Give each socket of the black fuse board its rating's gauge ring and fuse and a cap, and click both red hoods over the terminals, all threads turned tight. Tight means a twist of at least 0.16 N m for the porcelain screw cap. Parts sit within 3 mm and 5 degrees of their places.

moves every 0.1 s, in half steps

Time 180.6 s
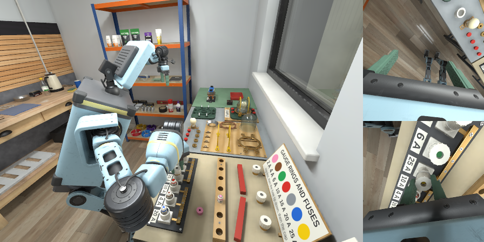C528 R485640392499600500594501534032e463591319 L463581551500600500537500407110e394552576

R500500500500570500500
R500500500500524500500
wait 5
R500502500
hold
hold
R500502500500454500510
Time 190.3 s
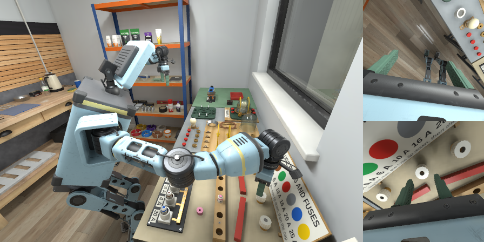C528 R568640363499600500446499416047e492594350 L463581551500600500537500407110e395552577

R513524496499484499500
R503512497
hold
hold
hold
R501512501500498500500
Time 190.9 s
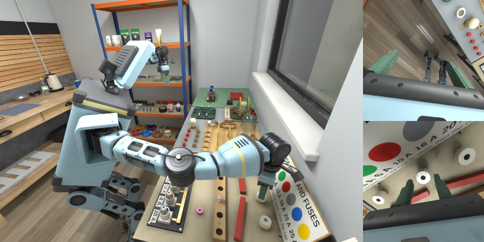C528 R569643363499600500449499414047e493595351 L463581551500600500537500407110e395552577

R501524501
R500530503
R500528500
R500522500
R500516500
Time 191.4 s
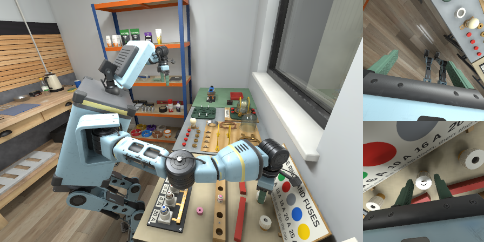C528 R569649363499600500450499414047e493598352 L463581551500600500537500407110e395552577

hold
R500502500
R500500500500500500460
R500500500500500500460
R500500500500500500460
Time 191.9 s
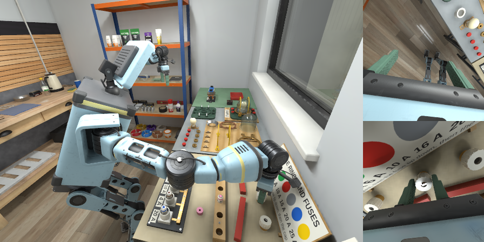C528 R569650363499600500450499414033e493599352 L463581551500600500537500407110e395552577

R500500500500500500467
hold
hold
R499486499
R493470501500498500500
R474454505500492500500
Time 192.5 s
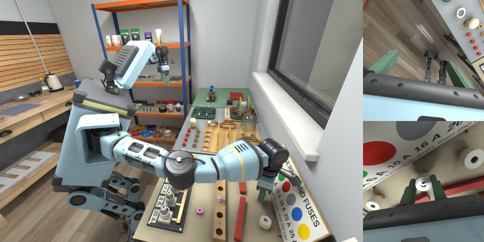C528 R568647363499600500450499413033e492597351 L463581551500600500537500407110e395552577

R449450510500486500500
R428456511500476500500
R413468513501470501500
R406478514501466501500
R405482516501464501500
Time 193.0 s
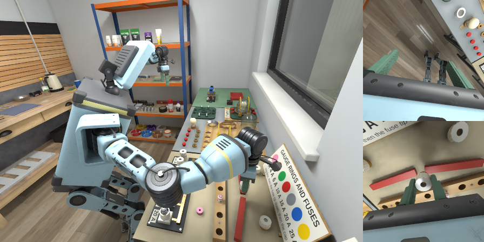C528 R549637366500600499471499404033e480595333 L463581551500600500537500407110e395552577

R403482517501464501500
R403480517500464503500
R405480516500464503500
R408482516501464501500
R406482517501464501500
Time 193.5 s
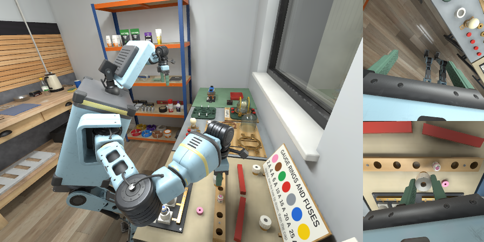C528 R524632370500600499504499400033e466592321 L463581551500600500537500407110e395552577

R406482517500464503500
R406480517500464503500
R406480517501464501500
R405482516501462501500
R408484516501464501500
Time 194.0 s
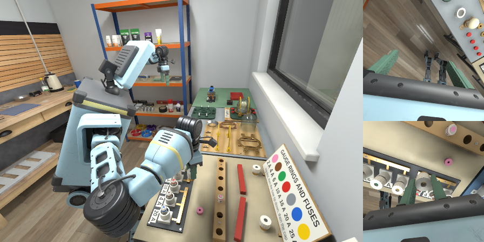C528 R498627374500600499537499407033e453588314 L463581551500600500537500407110e395552577

R413494516501468501500
R423506515501474501500
R449518510501484501500
R477524505501492501500
R493518501
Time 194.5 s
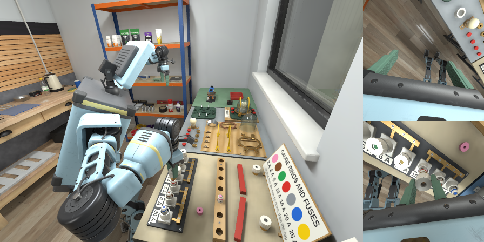C528 R482629377499600500554500416033e444586311 L463581551500600500537500407110e395552577

hold
hold
hold
R500508500500498500500
R500520500500496500500e501506501
R500526500500496500500
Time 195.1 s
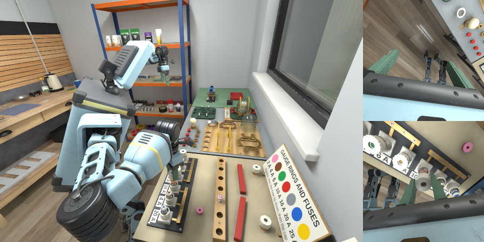C528 R482632377499600500556501417033e444586310 L463581551500600500537500407110e395552577

R501526501499496499500
R500524500500496500500
R500518500500494500500
R500512500
R500508500500506500500
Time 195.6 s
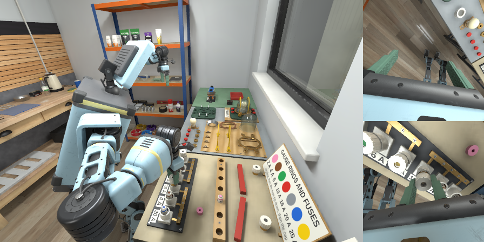C528 R482638377499600500559500419033e444587310 L463581551500600500537500407110e395552577

R500504500500546500500
R500502500500588500500
R500502500500608500500
R500502500500612500500
R500502500500614500500e499502499
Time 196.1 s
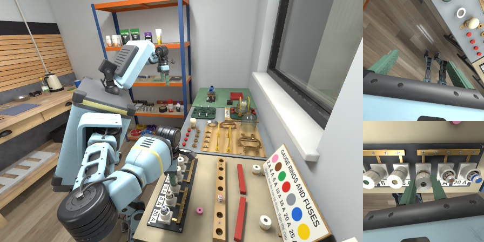C528 R482638377499600500489500401033e444586310 L463581551500600500537500407110e395552577

R500502500500614500500
R500502500500614500500
R500502500500614500500
R500502500500612500500e500504500
R500502500500612500500
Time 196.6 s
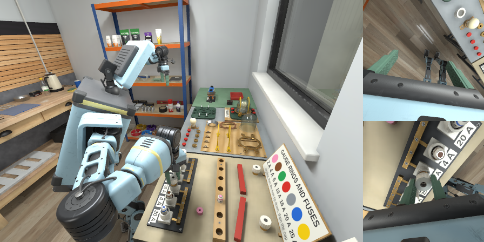C528 R482638377499600500413499451033e444586310 L463581551500600500537500407110e395552577

R500502500500612500500
R500502500500614500500
R500502500500614500500
R500502500500612500500
R500502500500612500500e501504501
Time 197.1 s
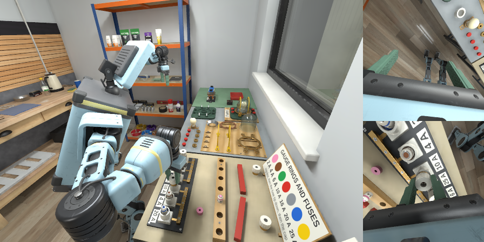C528 R482638377499600500420499560033e443585310 L463581551500600500537500407110e395552577

R500502500500612500500
R500502500500612500500
R500502500500614500500
R500502500500614500500
R500502500500614500500e503506500
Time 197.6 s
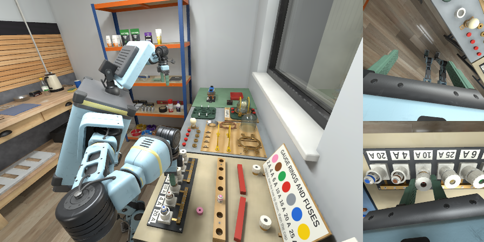C528 R482639377500600500511500599033e443585310 L463581551500600500537500407110e395552576

R500502500500612500500
R500502500500612500500
R500500500500612500500
R500500500500612500500
R500500500500614500500
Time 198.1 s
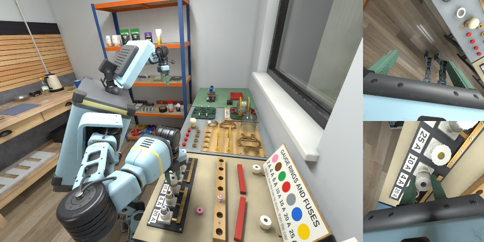C528 R482639377500600500587500550033e443585310 L463581551500600500537500407110e395552577

R500500500500606500500
R500500500500566500500
R500500500500524500500
hold
hold
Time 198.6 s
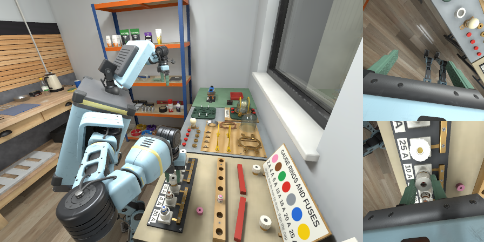C528 R482639377499600500600501491033e444585310 L463581551500600500537500407110e395552577

R500500500500454500510e501506501
R500500500500408500509
R500500500500388500500
R500500500500388500500
R500500500500386500500
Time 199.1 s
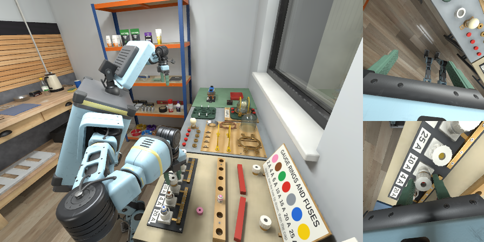C528 R482639377500600500579501561042e443585310 L463581551500600500537500407110e395552576

R500500500500386500500e500504500
R500500500500388500500
R500500500500388500500
R500500500500386500500
R500500500500386500500
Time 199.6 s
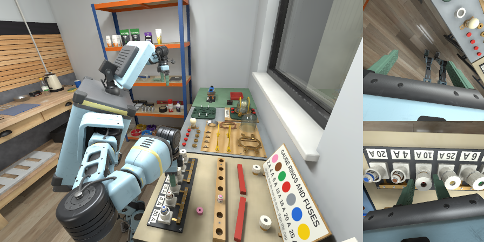C528 R482639377499600500497500600042e443585310 L463581551500600500537500407110e395552576

R500500500500388500500e503508500
R500500500500388500500
R501500499500388500500
R499502499499388501500
R500500500500388500500
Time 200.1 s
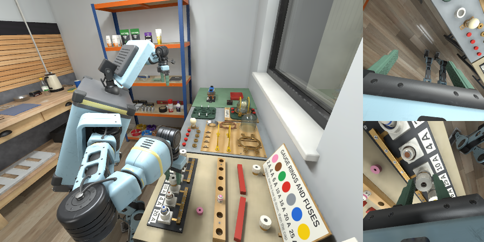C528 R482639377499600500412499548042e444586310 L463581551500600500537500407110e395552577

R500500500500388500500
R500500500500388500500
R500500500500386500500
R500500500500386500500e500506500
R500500500500388500500
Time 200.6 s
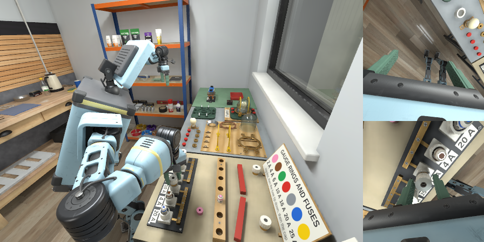C528 R482639377499600500420499439042e443586310 L463581551500600500537500407110e395552577

R500500500500388500500
R500500500500386500500
R500500500500386500500
R500500500500402500460
R500500500500480500460
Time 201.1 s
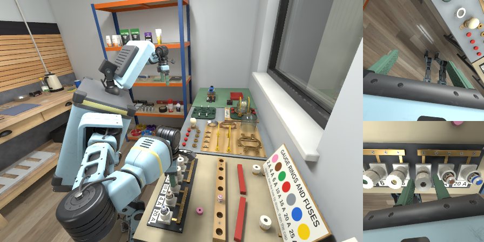C528 R482639377500600500501500400042e443586310 L463581551500600500537500407110e395552577

R500500500500564500463e503508500
R500500500500606500500
R500500500500614500500
R500500500500612500500
R500500500500612500500
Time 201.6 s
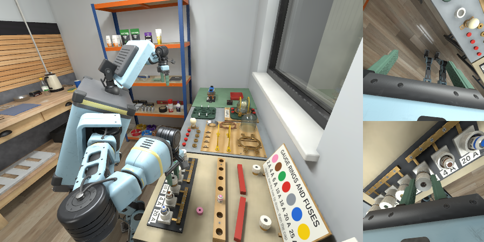C528 R482639377500600500440499420033e444586310 L463581551500600500537500407110e395552577

R500500500500614500500
R500500500500614500500
R500500500500614500500e501502501
R500500500500612500500
R500500500500612500500
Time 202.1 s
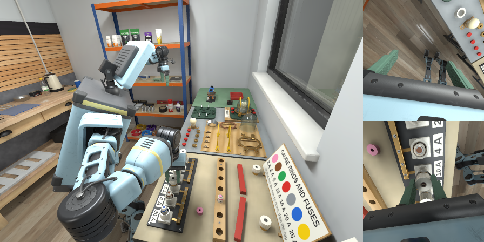C528 R482639377499600500402499522033e444586310 L463581551500600500537500407110e395552577

R500500500500612500500
R500500500500614500500e501506499
R500500500500614500500
R500500500500612500500
R500500500500614500500
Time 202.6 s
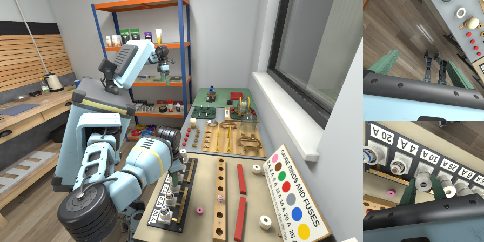C528 R482639377499600500470500595033e444586310 L463581551500600500537500407110e395551577

R500500500500614500500
R500500500500614500500
R500500500500612500500
R500500500500612500500
R500500500499612499500e501508499
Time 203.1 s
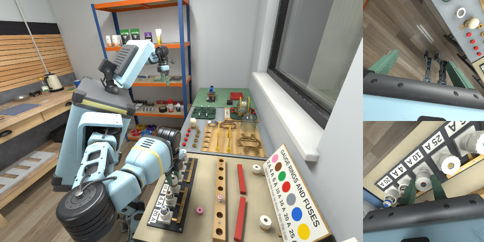C528 R482639377499600500568501574033e443585310 L463581551500600500537500407110e394551577

R500500500500612500500
R500500500500614500500
R500500500500606500500
R500500500500566500500
R500500500500524500500
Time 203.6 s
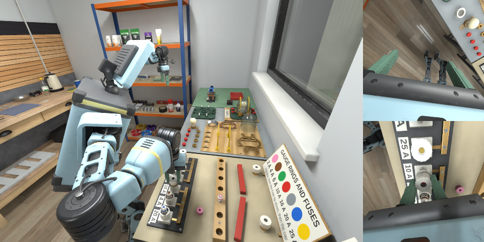C528 R482640377499600500600501493033e443586310 L463581551500600500537500407110e394551577

hold
hold
R500498500500454500510
R500498500500408500509
R500500500500388500500
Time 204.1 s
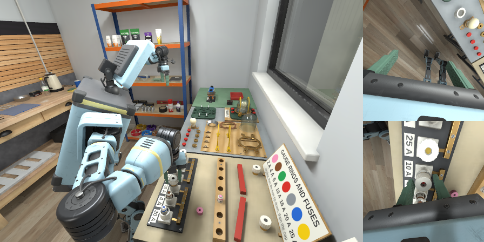C528 R482639377499600500599501513042e443585310 L463581551500600500537500407110e394551577

R500500500500388500500
R500500500500388500500e501504501
R500500500500386500500
R500500500500386500500
R500500500500388500500
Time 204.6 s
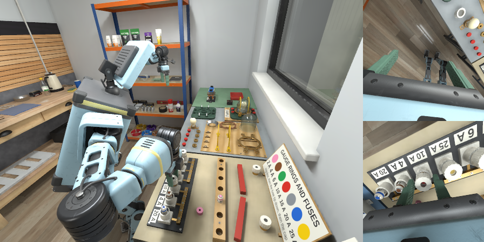C528 R482639377499600500528501596042e444586310 L463581551500600500537500407110e395552577

R500500500500388500500e501506499
R500500500500388500500
R501500499501386499500
R499502499500386500500
R500500500500388500500
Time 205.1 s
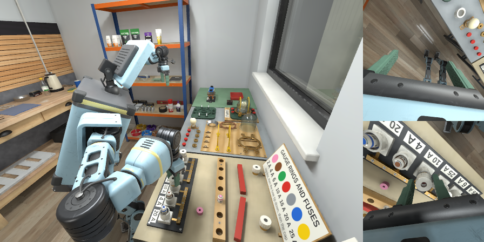C528 R482639377499600500431500573042e443586310 L463581551500600500537500407110e395551577

R501500501500388500500
R500500500500388500500
R500500500500388500500e500506500
R500500500500386500500
R500498500500386500500
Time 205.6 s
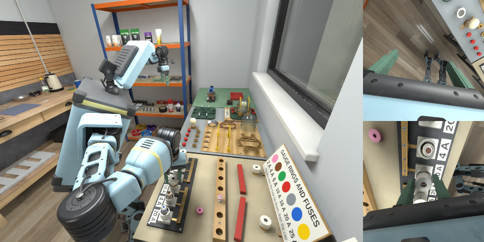C528 R482640377500600500403500477042e443586310 L463581551500600500537500407110e395552577

R500500500500388500500
R500500500500388500500
R500500500500388500500
R500500500499386501500e504508499
R500500500499386501500
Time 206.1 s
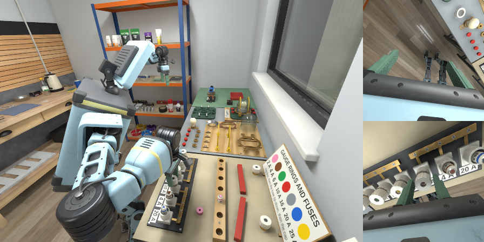C528 R482639377499600500471500404042e444586310 L463581551500600500537500407110e395552577

R500500500500404500460
R500502500500480500460
R500500500500564500460
R500500500500606500500
R500500500500614500500
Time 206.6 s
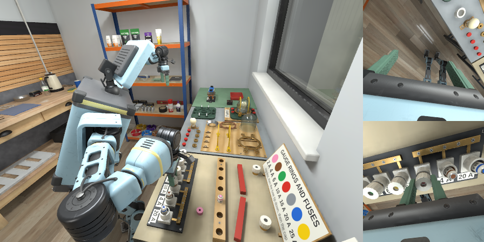C528 R482640377499600500468500405033e444586310 L463581551500600500537500407110e395552577

R500500500500612500500e501502501
R500500500500612500500
R500500500500614500500
R500500500500614500500
R500500500500612500500
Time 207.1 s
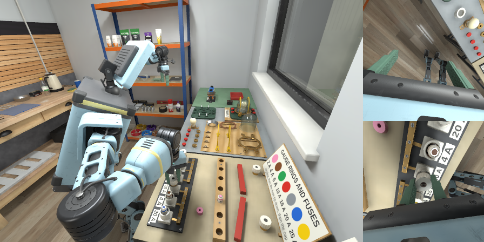C528 R482640377499600500402499480033e443586310 L463581551500600500537500407110e395552577

R500500500500612500500e501504501
R500500500500612500500
R500500500500614500500
R500500500500614500500
R500500500500612500500
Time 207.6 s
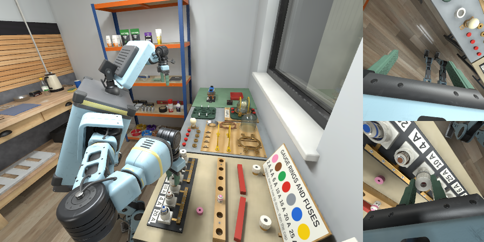C528 R482640377499600500434499575033e443585310 L463581551500600500537500407110e395552577

R500500500500612500500e503508500
R500500500500614500500
R500500500500614500500
R500500500500614500500
R500500500500612500500
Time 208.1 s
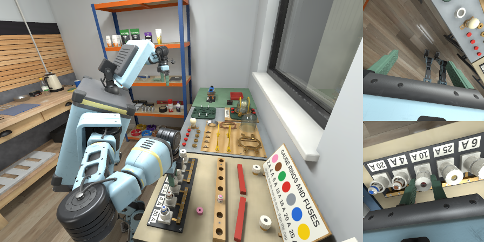C528 R482640377499600500532500595033e443586310 L463581551500600500537500407110e395551577

R500500500500612500500
R500500500500612500500
R500500500500614500500
R500500500500614500500e501504501
R500500500500606500500
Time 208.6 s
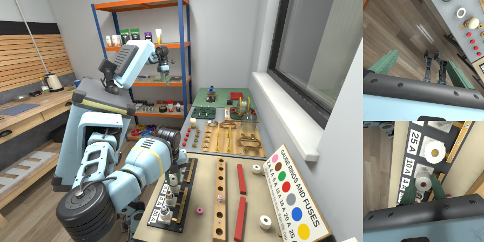C528 R482640377499600500598501520033e443585310 L463581551500600500537500407110e395552577

R500500500500566500500
R500498500500524500500
hold
hold
hold
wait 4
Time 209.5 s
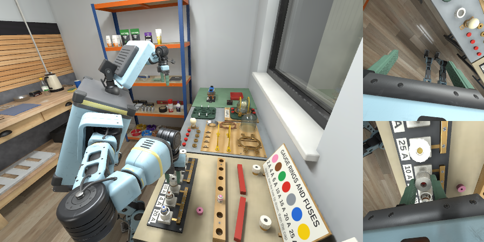C528 R482640377499600500600501490033e443586310 L463581551500600500537500407110e395552577

R500496500500454500510
R500496500500408500509
R500498500500388500500
R500500500500388500500
R500500500500388500500e501504501
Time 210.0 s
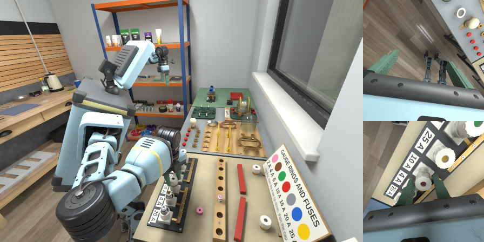C528 R482640377499600500573500569042e443585310 L463581551500600500537500407110e395552577

R500500500500386500500
R500500500500386500500
R500500500500388500500
R500500500500388500500e501508499
R500500500500386500500
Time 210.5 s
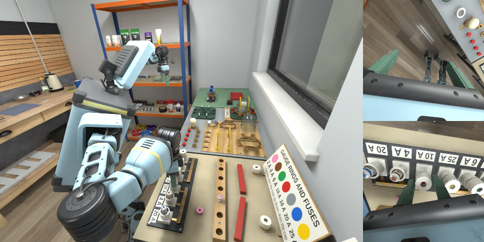C528 R482640377499600500487500599042e444586310 L463581551500600500537500407110e395552577

R501500499500388500500
R500502500500388500500
R500500500500388500500
R500500500500386500500
R500500500500388500500
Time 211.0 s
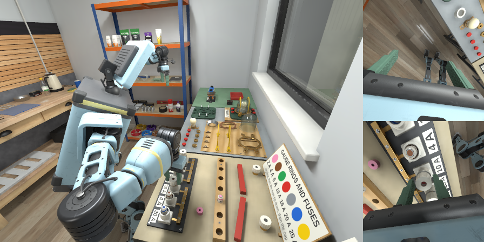C528 R482640377499600500404499529042e444586310 L463581551500600500537500407110e395552577

R500500500500388500500
R500500500500386500500e500504500
R500500500500386500500
R500500500500388500500
R500500500500388500500
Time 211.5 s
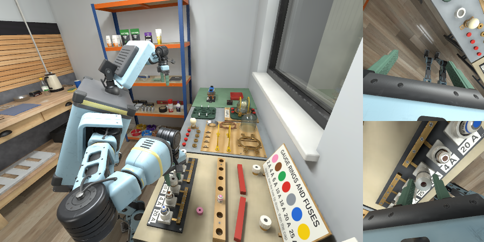C528 R482640377500600500427500432042e443586310 L463581551500600500537500407110e395552577

R500500500500386500500
R500500500499386501500e504504502
R500500500499388501500
R500500500501404501460
R500500500500480500460
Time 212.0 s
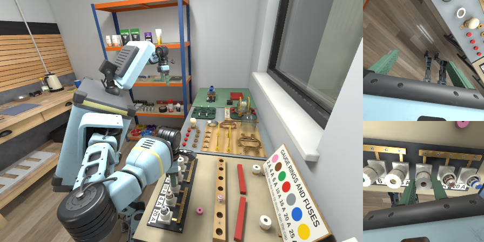C528 R482640377499600500511500401033e443586310 L463581551500600500537500407110e395552576

R500500500500564500465
R500500500500604500500e501508499
R500500500500612500500
R500500500500614500500
R500500500500614500500
